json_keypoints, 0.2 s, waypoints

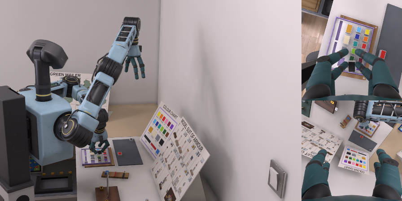R 472 -33 464, 0 0 -100, 0 100 0, 112, tips 19 -66 131, 19 66 131, -19 66 131, -19 -66 131. L 364 94 67, 19 38 -91, 96 -25 9, 14, tips 19 15 131, 19 -15 131, -19 -16 132, -19 16 132. Base. Camera -627 -1516 931, 60 73 -31, 78 -63 2
{"right": {"points": [472.3, -32.9, 583.8, 472.0, -98.9, 463.8, 472.0, 32.8, 463.7], "thumb": [18.6, -65.9, 131.1], "index": [18.6, 65.7, 131.2], "middle": [-18.6, 65.7, 131.2], "ring": [-18.6, -65.8, 131.2]}, "left": {"points": [341.9, 48.6, 176.0, 380.4, 89.7, 68.7, 347.9, 98.2, 65.6], "thumb": [18.6, 14.9, 130.8], "index": [18.6, -15.0, 130.9], "middle": [-18.6, -16.1, 131.6], "ring": [-18.6, 16.4, 131.5]}, "base": [0.0, 0.0, 0.000]}

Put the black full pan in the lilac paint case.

{"right": {"points": [472.2, -32.6, 583.6, 472.0, -98.7, 463.8, 472.0, 33.0, 463.5], "thumb": [18.6, -65.8, 131.2], "ring": [-18.6, -65.7, 131.2]}, "left": {"points": [304.6, 63.2, 155.2, 352.3, 97.7, 49.3, 322.7, 113.3, 46.4], "thumb": [18.6, 14.6, 131.5], "index": [18.6, -15.3, 131.0], "middle": [-18.6, -12.1, 130.6], "ring": [-18.6, 12.4, 130.5]}, "base": [-0.1, 0.1, 0.000]}
